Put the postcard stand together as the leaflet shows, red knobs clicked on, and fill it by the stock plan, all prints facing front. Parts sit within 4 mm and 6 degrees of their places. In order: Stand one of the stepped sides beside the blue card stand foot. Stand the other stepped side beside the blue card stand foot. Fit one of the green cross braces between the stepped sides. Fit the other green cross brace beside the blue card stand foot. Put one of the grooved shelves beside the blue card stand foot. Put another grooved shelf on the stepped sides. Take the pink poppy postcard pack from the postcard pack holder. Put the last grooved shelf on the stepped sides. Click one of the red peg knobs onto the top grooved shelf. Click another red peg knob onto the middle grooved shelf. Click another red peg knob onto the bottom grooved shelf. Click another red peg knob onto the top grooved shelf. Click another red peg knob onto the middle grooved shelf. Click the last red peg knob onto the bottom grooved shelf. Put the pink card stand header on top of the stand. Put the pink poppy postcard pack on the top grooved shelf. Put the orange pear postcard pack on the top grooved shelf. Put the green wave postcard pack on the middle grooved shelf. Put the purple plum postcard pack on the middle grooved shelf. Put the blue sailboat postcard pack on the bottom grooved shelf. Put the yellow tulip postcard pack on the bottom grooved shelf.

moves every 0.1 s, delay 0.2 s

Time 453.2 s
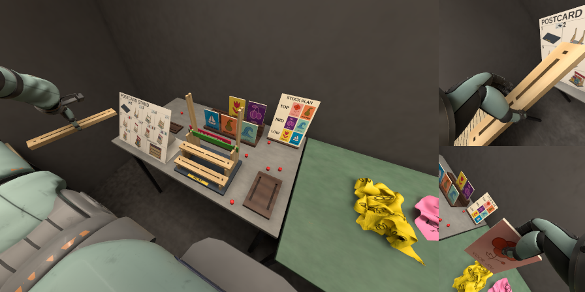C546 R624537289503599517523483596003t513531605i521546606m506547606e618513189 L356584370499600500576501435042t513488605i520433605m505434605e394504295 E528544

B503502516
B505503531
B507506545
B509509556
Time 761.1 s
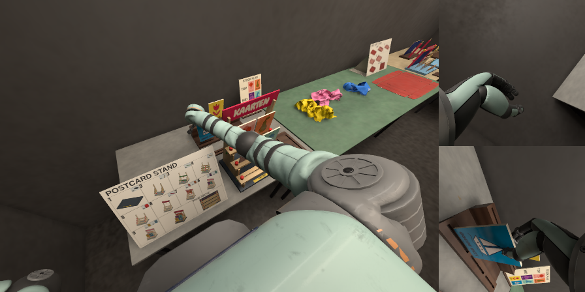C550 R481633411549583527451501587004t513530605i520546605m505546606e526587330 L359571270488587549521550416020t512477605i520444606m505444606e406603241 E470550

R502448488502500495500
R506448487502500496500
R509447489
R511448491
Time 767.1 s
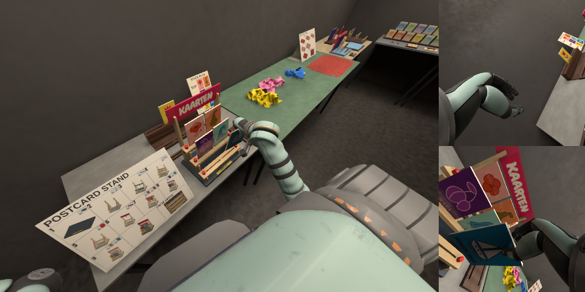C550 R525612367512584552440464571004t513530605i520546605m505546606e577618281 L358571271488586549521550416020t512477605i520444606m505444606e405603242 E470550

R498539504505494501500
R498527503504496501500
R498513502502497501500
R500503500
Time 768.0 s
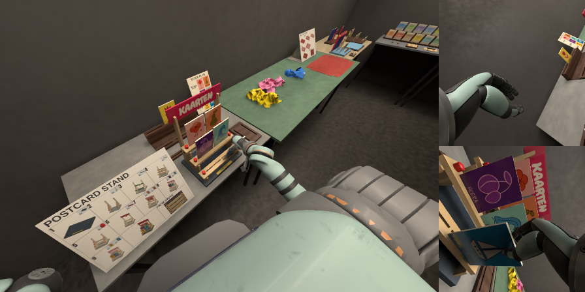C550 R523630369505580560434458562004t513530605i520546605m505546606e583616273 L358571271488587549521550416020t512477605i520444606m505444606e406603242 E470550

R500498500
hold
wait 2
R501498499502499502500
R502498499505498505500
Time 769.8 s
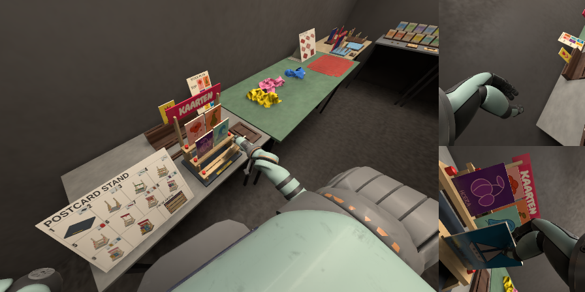C550 R524630369492572569437443553004t512530605i520546605m505547606e586615268 L358571271488587549521550416020t512477605i520444606m505444606e406603242 E470550

R501499499502499505500
R501499499501499503500
R501499499
hold
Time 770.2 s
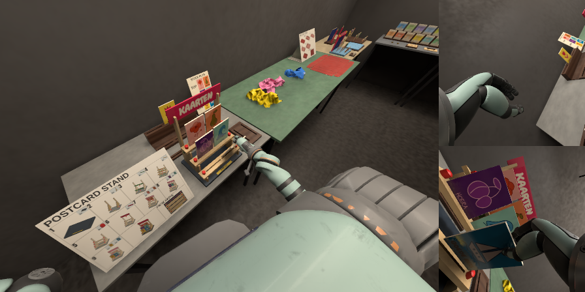C550 R524630369486569571441436550004t512530605i520546605m505547606e586615267 L358571271488587549521550416020t512477605i520444606m505444606e405603242 E470550

hold
hold
R501502499
R501505499501499500500
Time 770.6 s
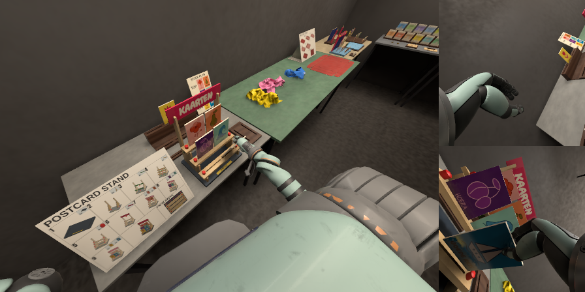C550 R524630369485569571441436550004t512530605i520546605m505547606e587615267 L358571271488587549521550416020t512477605i520444606m505444606e405603242 E470550

R501504499
R501503499500500500500
R501502498
R502500498
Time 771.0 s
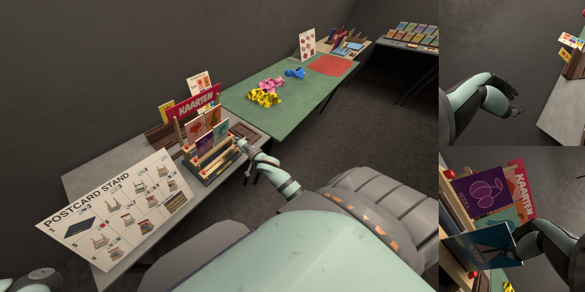C550 R525632369485569571441436549004t512530605i520546605m505547606e586615267 L358571271488587549521550416020t512477605i520444606m505444606e405603242 E470550

R503500497
R502499498499500499500
R495496505495500495500
R487493512490500490500
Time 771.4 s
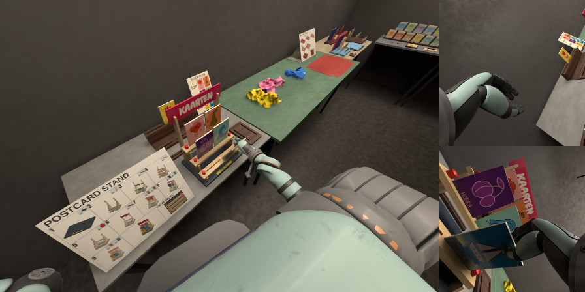C550 R525633368485569571441436549004t512530605i520546605m505547606e587614266 L358571271488587549521550416020t512477605i520444606m505444606e406603242 E470550

R484493515487500487500
R484493516487500487500
R485496515489500488500
R487499512490500490500
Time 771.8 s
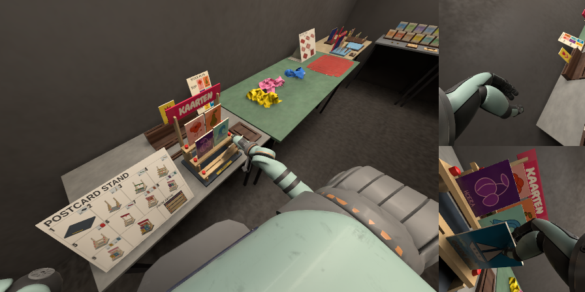C550 R520631374496580559432454558004t512530605i520546605m505547606e585613282 L358571271488587549521550416020t512477605i520444606m505444606e405603242 E470550

R491500508492500493500
R494500505495500495500
R497499502498500497500
R499499500499500499500
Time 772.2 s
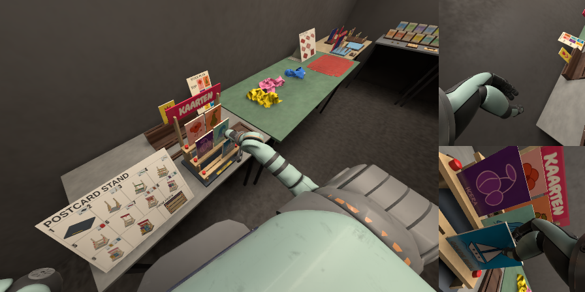C550 R515632378508587548427472563004t512530605i520546605m505547606e580612293 L358571271488587549521550416020t512477605i520444606m505444606e406603242 E470550

hold
hold
R500499501500498500500
R499499501500496500500
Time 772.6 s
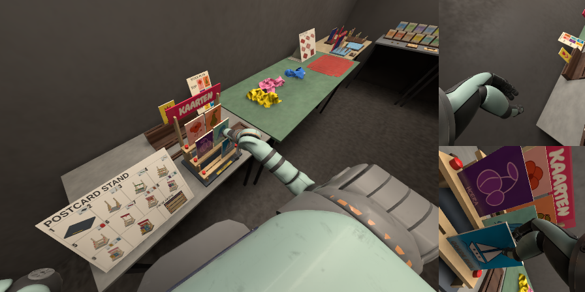C550 R515632379510588546427475563004t512530604i520546605m505547606e580612295 L358571271488587549521550416020t512477605i520444606m505444606e405603242 E470550

R499499501500496500500
hold
R502499498500499501500
R503499496
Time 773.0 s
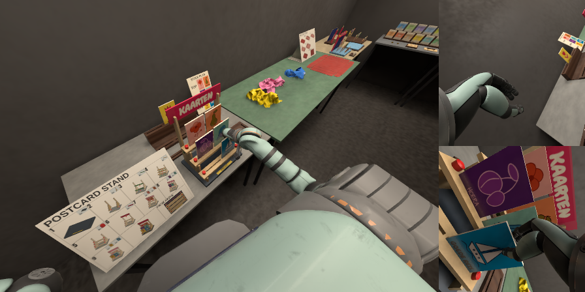C550 R514632380508588547424475560004t512530604i520546605m505547606e581611296 L358571271488587549521550416020t512477605i520444606m505444606e406603242 E470550

R503499497
hold
hold
hold
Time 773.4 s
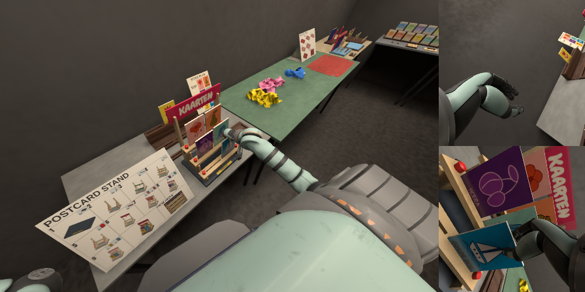C550 R515632379507588547424474559004t512530604i520547605m505547606e582611296 L358571271488587549521550416020t512477605i520444606m505444606e405603242 E470550

Rt501499500i500501500m500501500
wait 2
Rt501499500i500501500m500501500
hold
Rt500499500
Rt500499500i500501500m500501500
Rt500498500
hold
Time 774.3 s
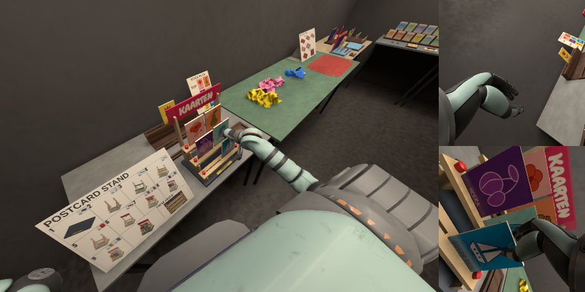C550 R515632379507588547424474559009t513528605i520549605m506549606e582611295 L358571271488587549521550416020t512477605i520444606m505444606e405603242 E470550

Ri500501500m500501500
Rt499498500
Rt499498500
Rt499495500i499502500m499502500
Ri499502500m499502500
Rt499496500i499502500m499502500
Rt500498500i499502500m499502500
Ri499502500m499502500
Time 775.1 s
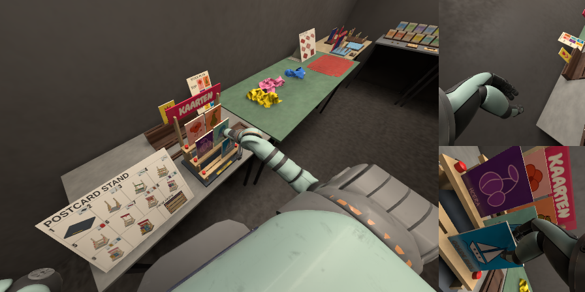C550 R515632379507588547424474559016t512522605i519551605m505551606e582611295 L358571271488587549521550416020t512477605i520444606m505444606e405603242 E470550

Ri499502500m499502500
Ri499502500m500502500
R500497499i500502500m500502500
R499488497i500502500m500502500
R497479495i500503500m500502500
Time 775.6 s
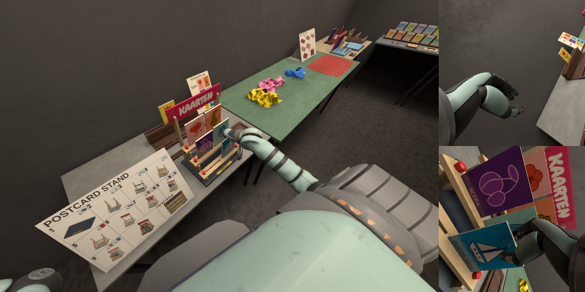C550 R515632379507588547424474559020t512521605i517554605m504554606e582611296 L358571271488587549521550416020t512477605i520444606m505444606e405603242 E470550

R496475495m500502500
R497474495i500502500m500502500
R502472496498504502500
R509470497496508505500
